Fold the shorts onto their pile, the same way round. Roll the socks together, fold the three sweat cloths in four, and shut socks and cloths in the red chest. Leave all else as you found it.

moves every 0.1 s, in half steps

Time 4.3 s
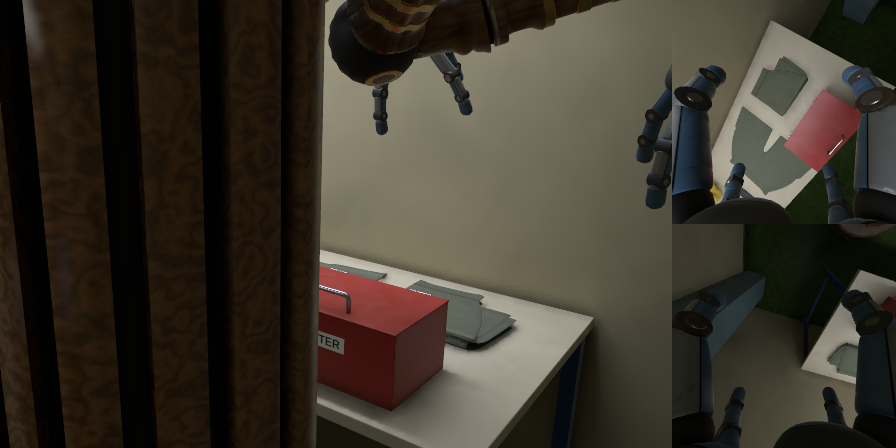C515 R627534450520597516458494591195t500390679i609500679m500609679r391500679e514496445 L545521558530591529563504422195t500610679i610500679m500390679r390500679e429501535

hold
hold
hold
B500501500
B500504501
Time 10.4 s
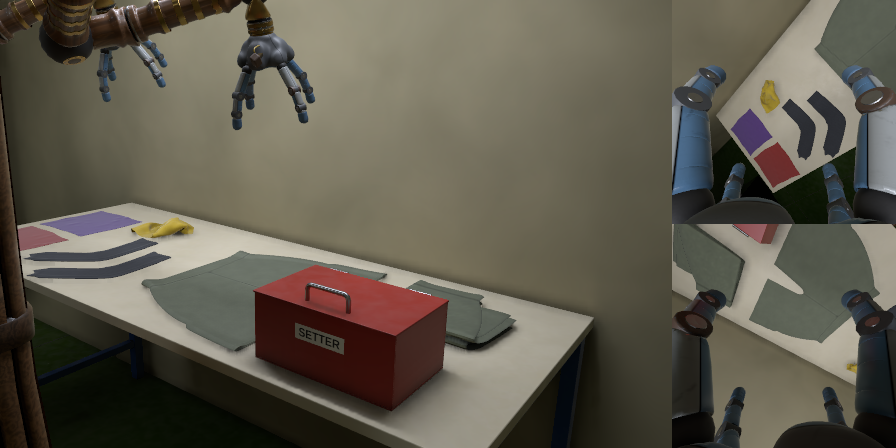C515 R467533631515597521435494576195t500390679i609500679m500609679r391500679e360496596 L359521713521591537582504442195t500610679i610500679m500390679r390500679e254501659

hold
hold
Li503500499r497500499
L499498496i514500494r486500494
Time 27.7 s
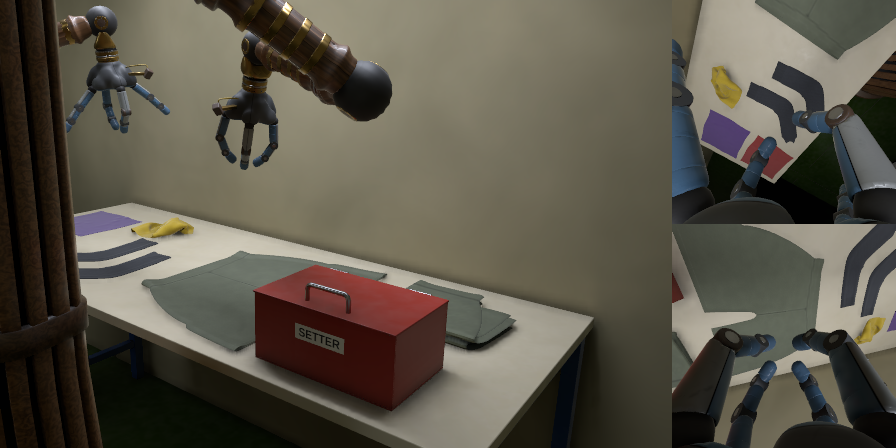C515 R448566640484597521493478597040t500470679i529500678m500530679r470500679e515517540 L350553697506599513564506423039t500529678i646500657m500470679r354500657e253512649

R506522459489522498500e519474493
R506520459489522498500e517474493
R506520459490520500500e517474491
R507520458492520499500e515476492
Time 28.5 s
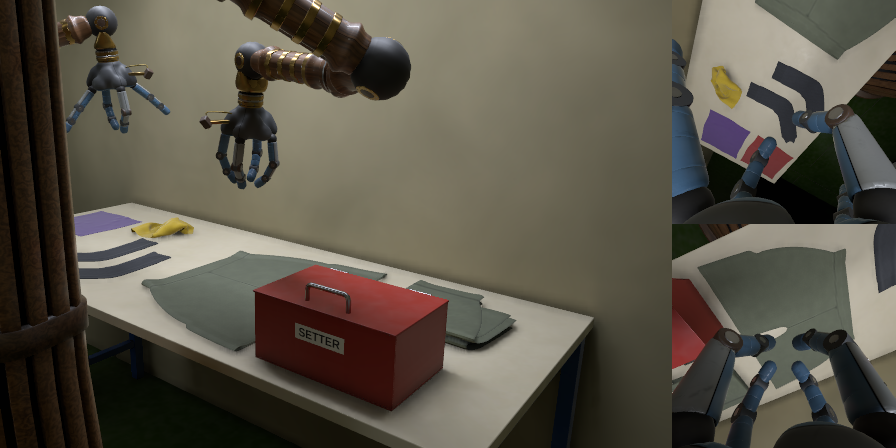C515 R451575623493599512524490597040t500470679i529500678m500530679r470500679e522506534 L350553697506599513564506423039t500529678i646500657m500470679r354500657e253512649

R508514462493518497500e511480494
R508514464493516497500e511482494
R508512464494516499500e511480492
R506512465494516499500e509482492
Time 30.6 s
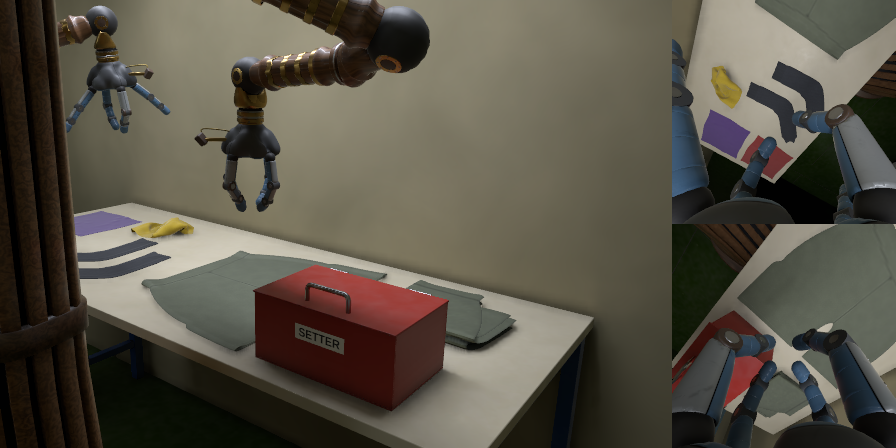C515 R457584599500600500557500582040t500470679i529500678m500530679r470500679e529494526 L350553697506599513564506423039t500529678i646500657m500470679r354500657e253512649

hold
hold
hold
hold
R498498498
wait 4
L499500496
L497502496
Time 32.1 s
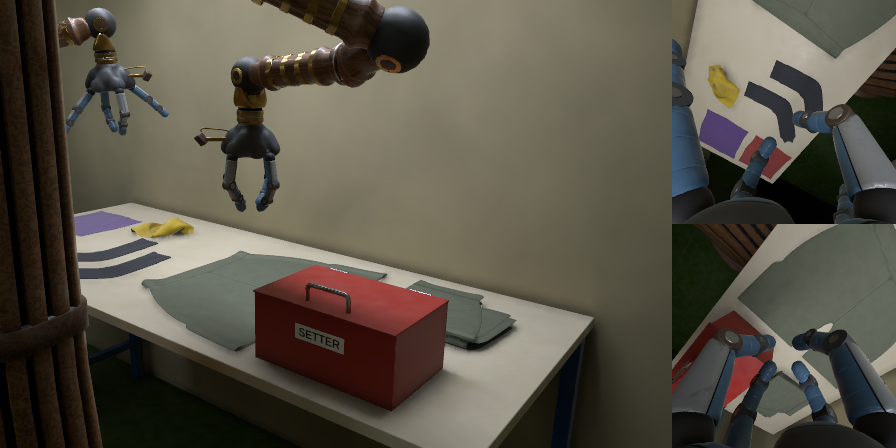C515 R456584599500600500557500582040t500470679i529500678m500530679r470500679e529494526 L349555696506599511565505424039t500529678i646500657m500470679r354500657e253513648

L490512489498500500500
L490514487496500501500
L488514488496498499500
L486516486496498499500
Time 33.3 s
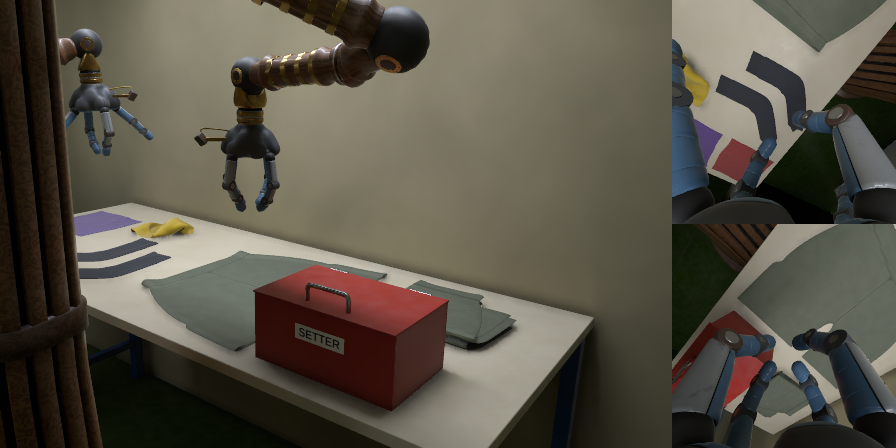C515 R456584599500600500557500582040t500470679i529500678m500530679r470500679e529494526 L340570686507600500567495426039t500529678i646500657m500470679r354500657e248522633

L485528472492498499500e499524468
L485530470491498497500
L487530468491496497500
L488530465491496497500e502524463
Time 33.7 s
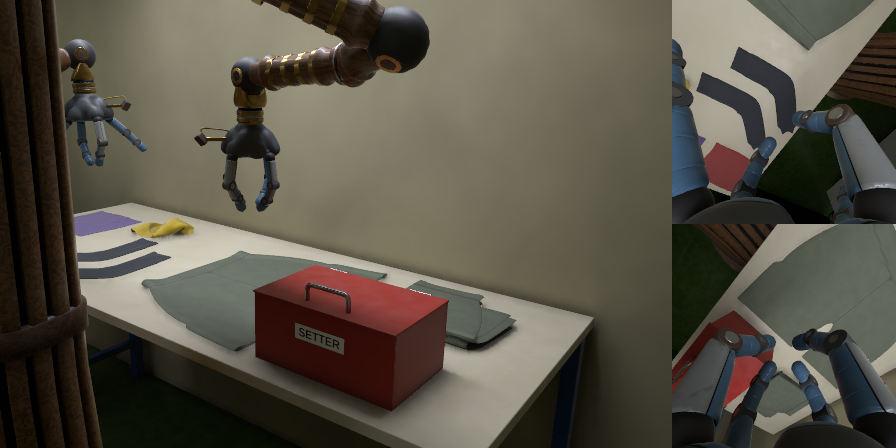C515 R456584599500600500557500582040t500470679i529500678m500530679r470500679e529494526 L337576679509599494569490428039t500529678i646500657m500470679r354500657e247527625

L490530465491498497500e506528461
L492530463491498497500e504526463
L496530462491498495500e506524461
L498528462491498495500e508524460
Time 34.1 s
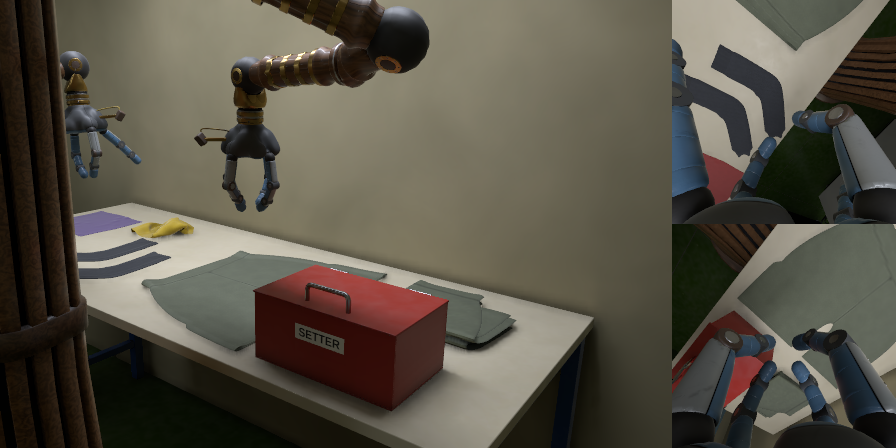C515 R456584599500600500557500582040t500470679i529500678m500530679r470500679e529494526 L335583671512598487569483430039t500529678i646500657m500470679r354500657e248533615

L500528462491498495500e510526460
L502528461491498493500e513528457
L506526461491498493500e515526457
L508524460491498493500e518526459
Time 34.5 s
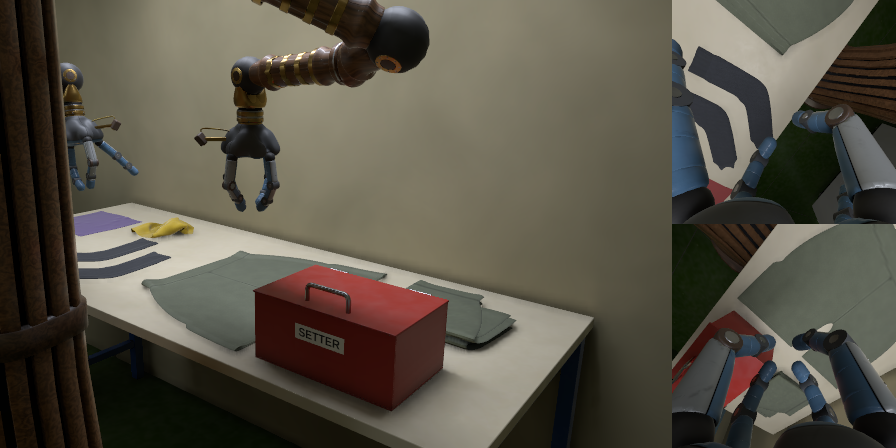C515 R456584599500600500557500582040t500470679i529500678m500530679r470500679e529494526 L336590663517597481570475433039t500529678i646500657m500470679r354500657e250538605

L510524460493498493500e520528458
L514522461492498491500e524528458
L518520463492498491500e528526459
L523518464492498489500e530526461
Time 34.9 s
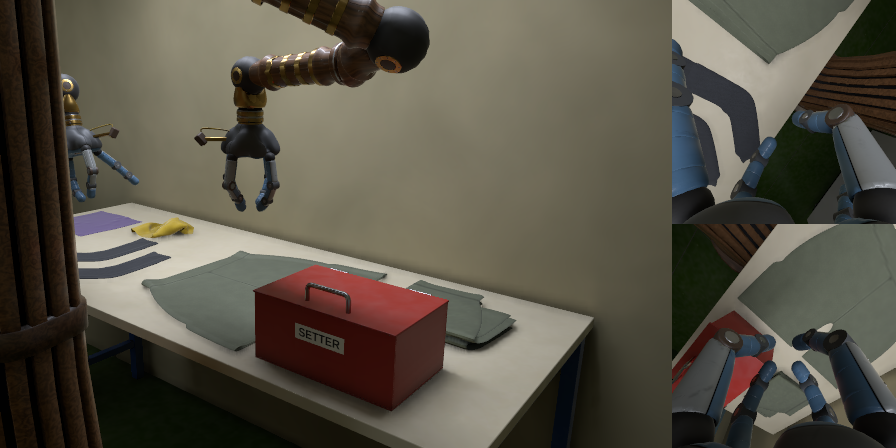C515 R456584599500600500557500582040t500470679i529500678m500530679r470500679e529494526 L340595654524594476569467435039t500529678i646500657m500470679r354500657e254544594

L525516468492498489500e532526460
L529514469494498489500e536526462
L532512471496498488500e539526463
L534508474496498488500e541526467
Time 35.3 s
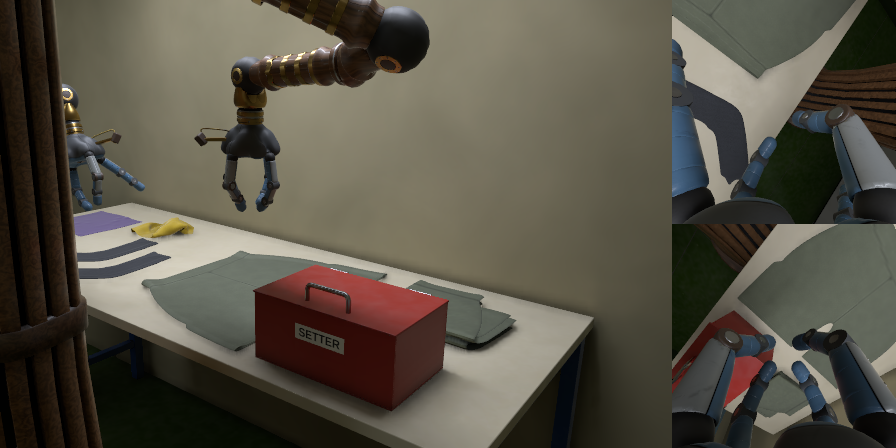C515 R456584599500600500557500582040t500470679i529500678m500530679r470500679e529494527 L347598648532591473566458438039t500529678i646500657m500470679r354500657e261549585

L537504478496500488500e546524470
L540502481498500486500e548524472
L541500487498498486500e550524472
L543496491498498486500e553522477
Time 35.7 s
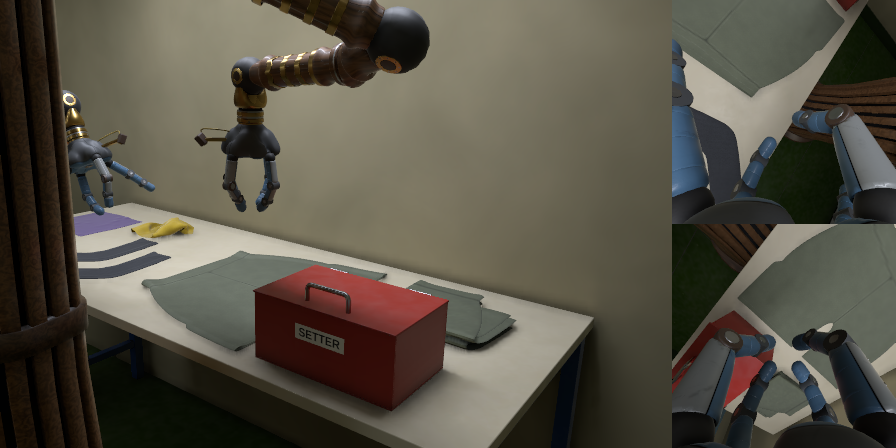C515 R456584599500600500557500582040t500470679i529500678m500530679r470500679e529494527 L356599644542586471562450440039t500529678i646500657m500470679r354500657e271555577

L546492495500498486500e554520481
L546490499502500486500e554520483
L545488503504500485500e555520487
L546486507504500485500e555518491
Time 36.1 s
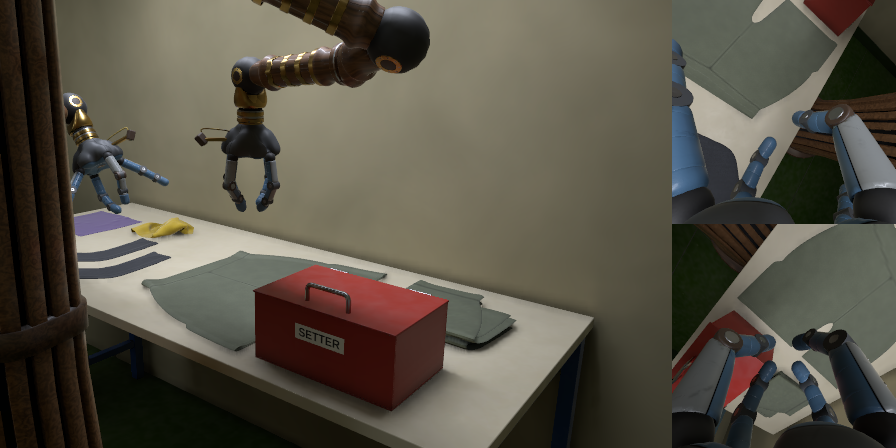C515 R457584599500600500557500582040t500470679i529500678m500530679r470500679e529494527 L367597644551581472557444440039t500529678i646500657m500470679r354500657e282559573

L548482508502500486500e556516495
L550482510501500484500e557512499
L550482510503502483500e553512500
L550482510504502485500e551512504
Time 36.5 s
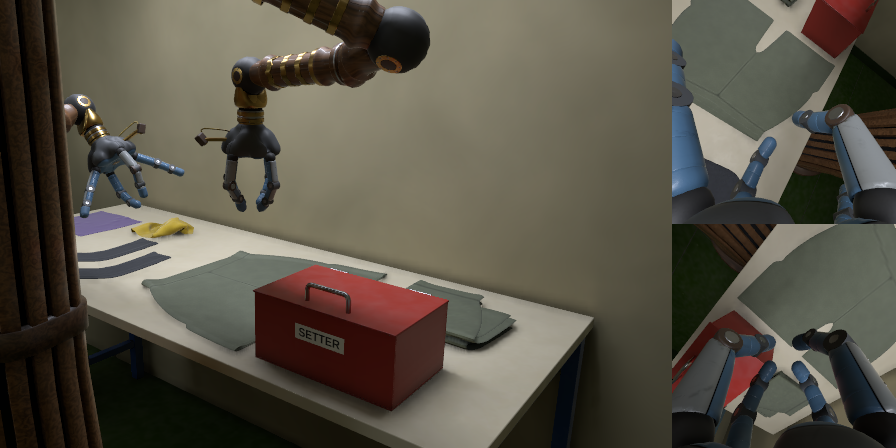C515 R457584599500600500557500582040t500470679i529500678m500530679r470500679e529494527 L379593646560575473549439438039t500529678i646500657m500470679r354500657e294562572

L552482508502504486500e550510506
L554482506501504484500e548508510
L556484505501506484500e546506511
L555484503501506484500e543504515
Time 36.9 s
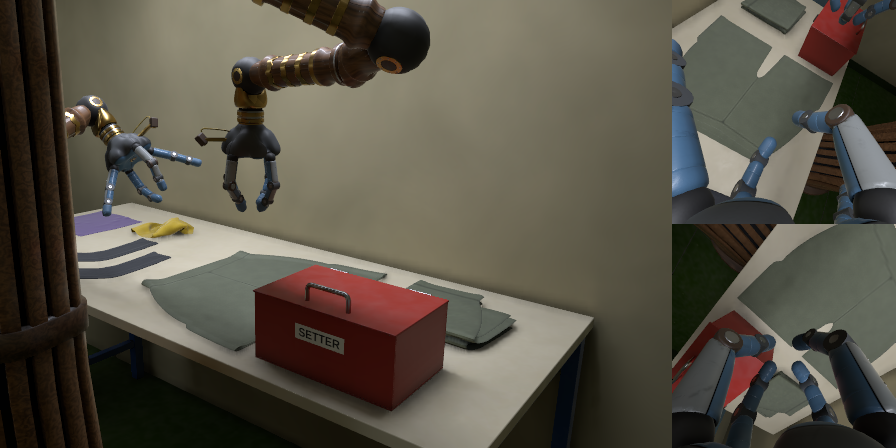C515 R457584599500600500557500582040t500470679i529500678m500530679r470500679e529494527 L392589648568568472539434436039t500529678i646500657m500470679r354500657e304563574

L555482503501508484500e541504518
L553482504499508484500e540504520
L551482504501508484500e536502523
L550480506502508486500e532500523
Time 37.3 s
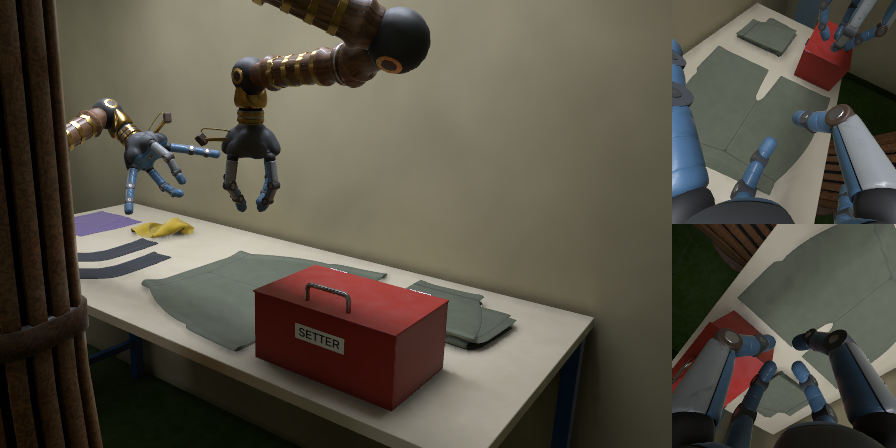C515 R457584599500600500557500582040t500470679i529500678m500530679r470500679e529494527 L405585649573560467527431433039t500529678i646500657m500470679r354500657e313564578

L546480509502508486500e531500527
L542478511504508485500e529500528
L538480512504508487500e527500530
L535480515504508489500
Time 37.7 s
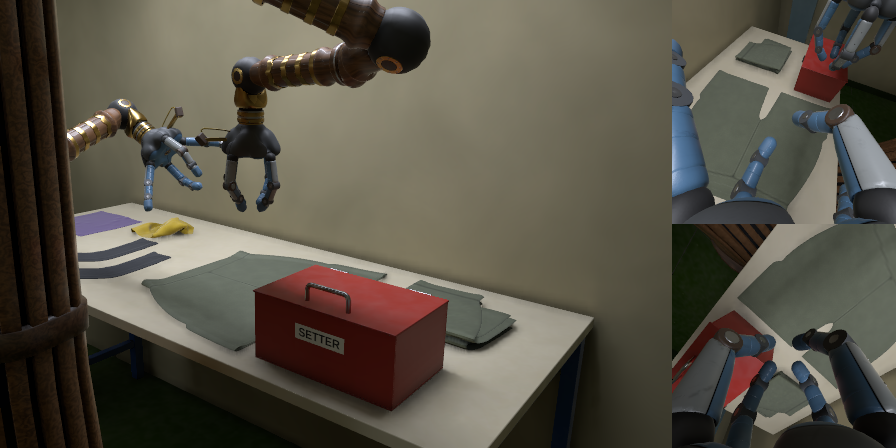C515 R457584599500600500557500582040t500470679i529500678m500530679r470500679e529494527 L415581652577553464515430430039t500529678i646500657m500470679r354500657e319564584

L533480515504508489500
L529482516504508489500
L523484519506508489500
L519486519507508491500e508494537
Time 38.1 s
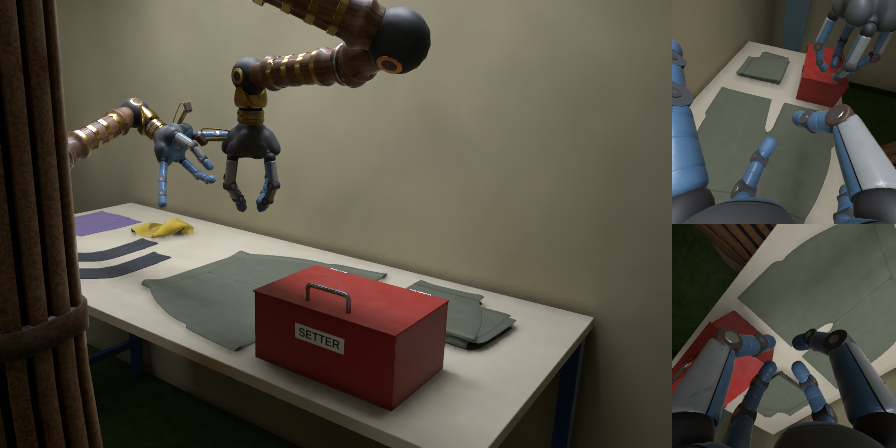C515 R457584599500600500557500582040t500470679i529500678m500530679r470500679e529494527 L422577655578548460505432427039t500529678i646500657m500470679r354500657e323563591

L517488520505506493500e502494540
L514490524507508493500e501494544
L511490529507508493500e500492549
L504494526505508495500e495492543
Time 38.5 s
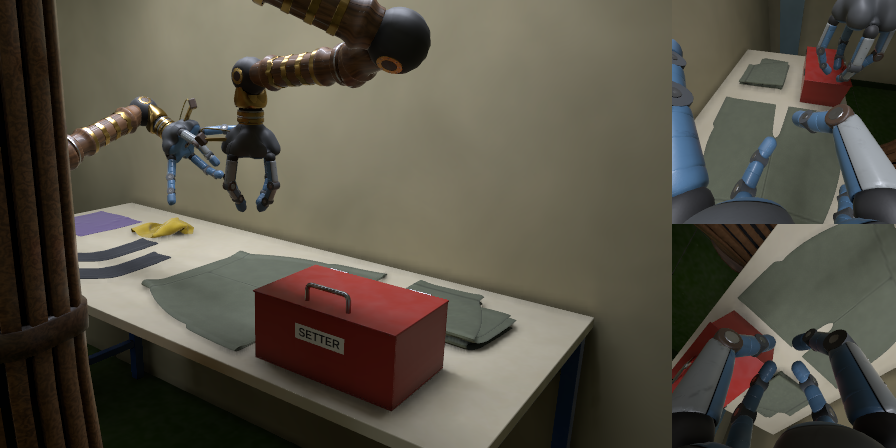C515 R457584599500600500557500582040t500470679i529500678m500530679r470500679e529494526 L426575660578546458498435424039t500529678i646500657m500470679r354500657e323562599

L501500520506506497500e492492538
L497500521508506497500e490492538
L493502521510508498500e488490540
L492502526512508500500e485488545
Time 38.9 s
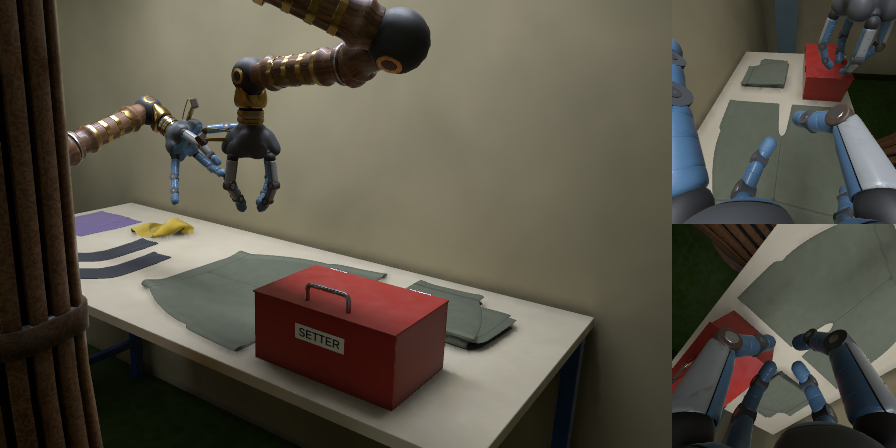C515 R457584599500600500557500582040t500470679i529500678m500530679r470500679e529494526 L426575665576547456492439421039t500529678i646500657m500470679r354500657e321560607

L492502528516510499500e482486550
L491502530522514500500e477484556
L489502532531518503500e473480561
L491500534537520504500e474476563
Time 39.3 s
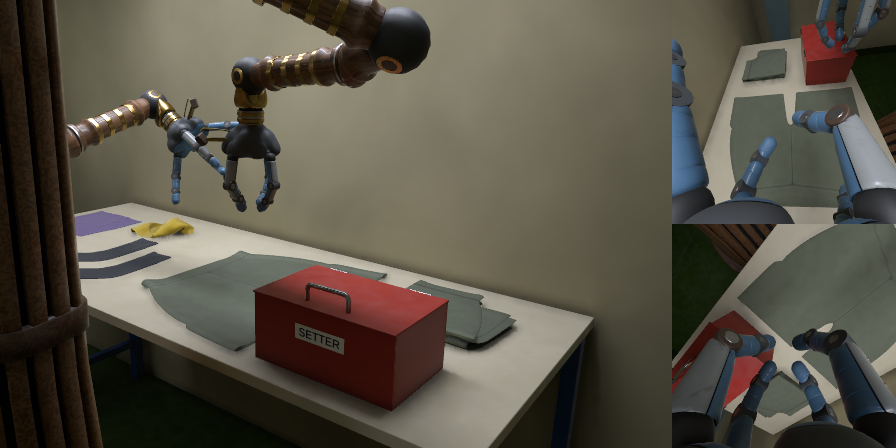C515 R457584599500600500557500582040t500470679i529500678m500530679r470500679e529494526 L424576672571556457483454413039t500529678i646500657m500470679r354500657e316557618

L491498532539522506500e474472563
L490496528540522508500e473470561
L490494526540524508500e473470559
L490496524538524508500e475470557
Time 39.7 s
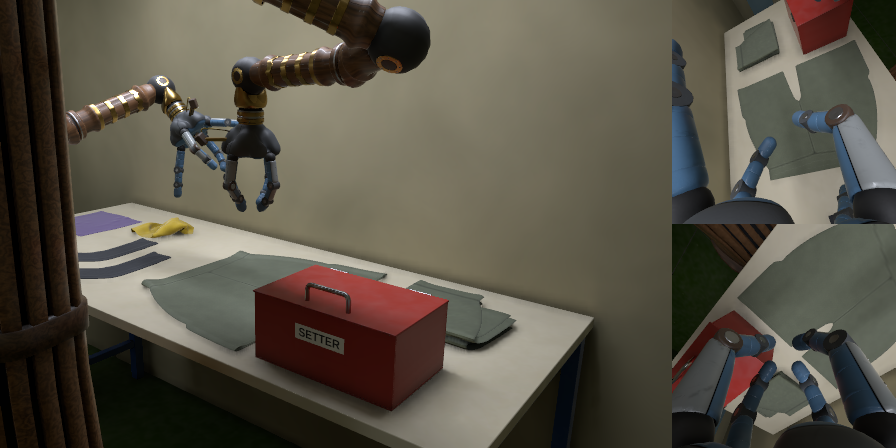C515 R457584599500600500557500582040t500470679i529500678m500530679r470500679e529494526 L423577679561571465469481407039t500529678i646500657m500470679r354500657e310551630

L491496520536524508500e474468553
L488494516534522509500e476466550
L488494512530520509500e475466549
L487494506526518510500e475466547
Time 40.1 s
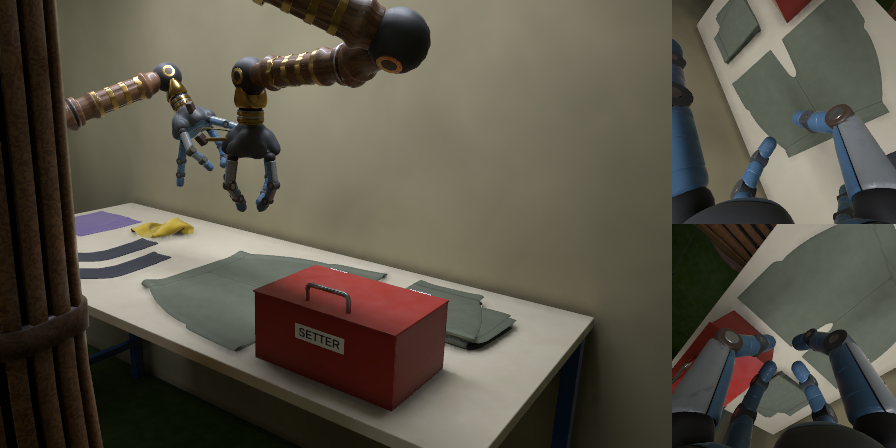C515 R457584599500600500557500582040t500470679i529500678m500530679r470500679e529494526 L420577684550583475453501411039t500529678i646500657m500470679r354500657e304545641

L484496501522514511500e477464544
L483496497518512511500e476464542
L483498493516510512500e478464540
L482498487512508512500e480464538
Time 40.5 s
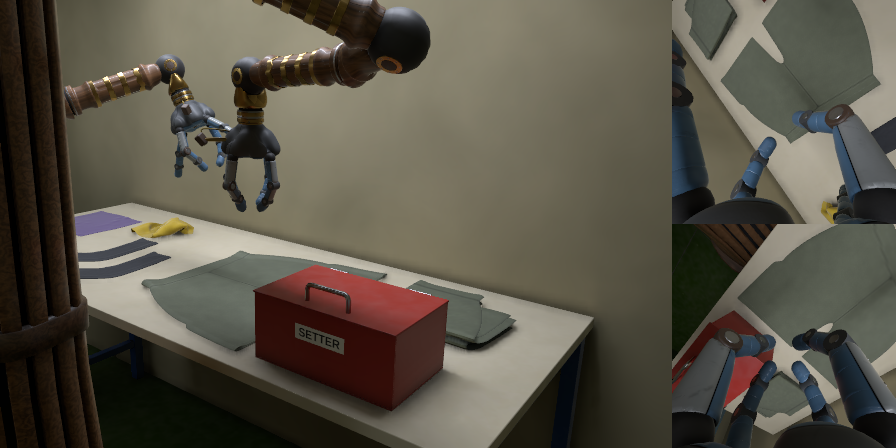C515 R457584599500600500557500582040t500470679i529500678m500530679r470500679e529494526 L417576684540590484444510417039t500529678i646500657m500470679r354500657e298537649

L479500483510506513500e479464536
L478502479508504513500e481464533
L478504477508502511500e481464531
L474504478506502511500e480464529
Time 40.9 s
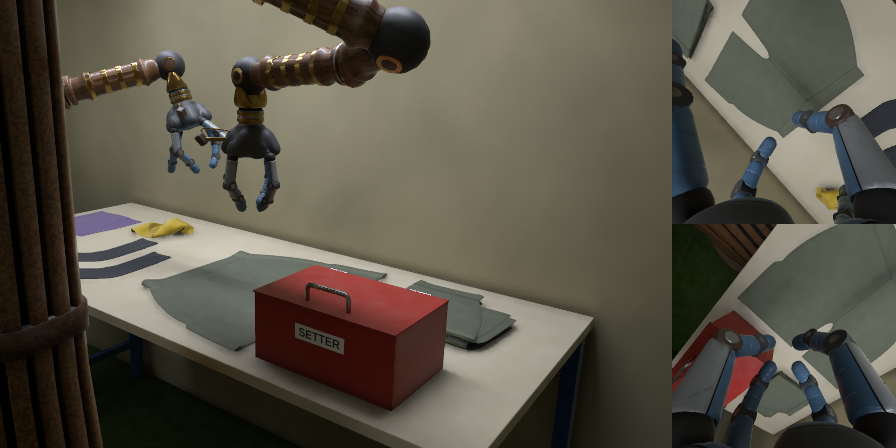C515 R457584599500600500557500582040t500470679i529500678m500530679r470500679e529494526 L412577680531594490441511420039t500529678i646500657m500470679r354500657e292530656

L472506476504502512500e482466527
L470508476504500512500e484468525
L468510475504500512500e483468523
L468510475504500510500e483468521
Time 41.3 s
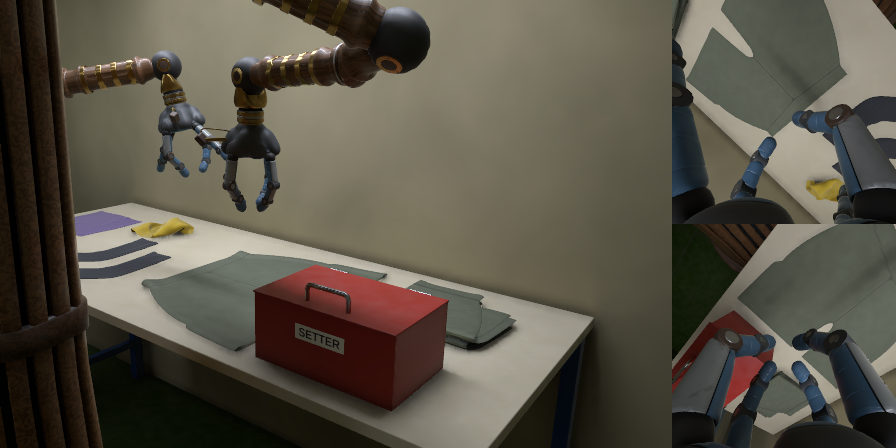C515 R457584599500600500557500582040t500470679i529500678m500530679r470500679e529494526 L406580675523597494440509420039t500529678i646500657m500470679r354500657e287523661

L466510477504500510500e485470521
L464510477502500510500e487470520
L466510479502498510500e489472518
L466510479502498510500e490472516
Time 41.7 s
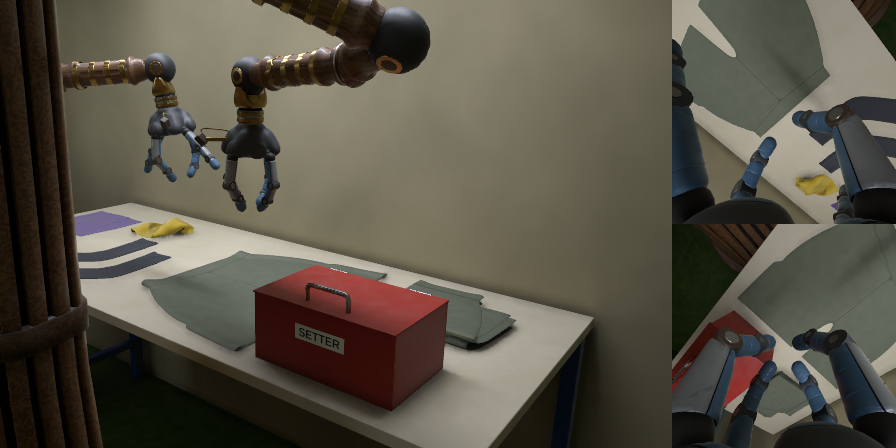C515 R456584599500600500557500582040t500470679i529500678m500530679r470500679e529494526 L398582670516599497440507420039t500529678i646500657m500470679r354500657e283517664

L464510479502500510500e490474514
L467510481501500508500e490476512
L467510483501498508500e490478512
L467508483501498508500e492478511
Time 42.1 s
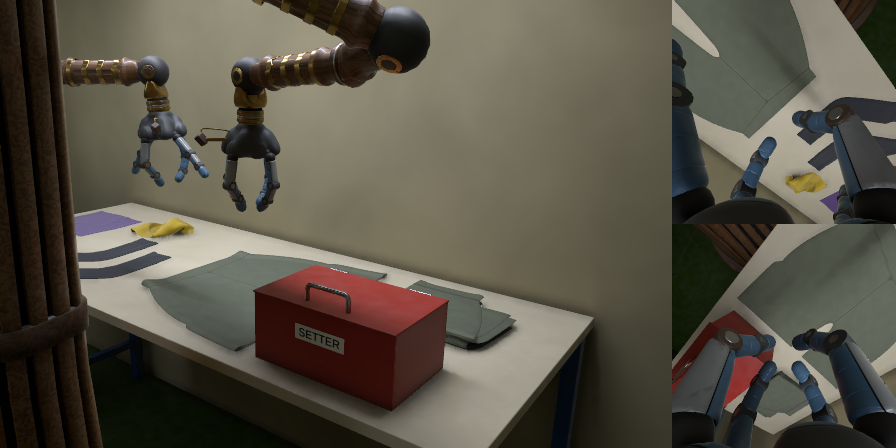C515 R456584599500600500557500582040t500470679i529500678m500530679r470500679e529494526 L391585667510600499441505420039t500529678i646500657m500470679r354500657e280511666

L469508485501500508500e491480509
L469508487501500506500e493482509
L471506486501498506500e493482509
L473506486499498506500e495484509
